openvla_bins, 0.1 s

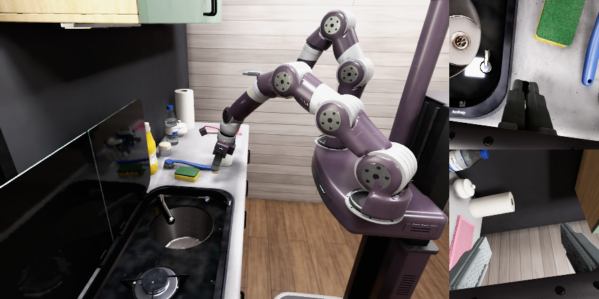R 100 -289 1190, -72 -23 65, -4 -93 -38, 94. L -36 66 1038, -31 83 46, 17 -42 89, 8. Camera 1504, 1 -90 -43

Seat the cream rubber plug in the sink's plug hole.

128 128 128 128 128 128 255 122 134 117 129 116 122 0
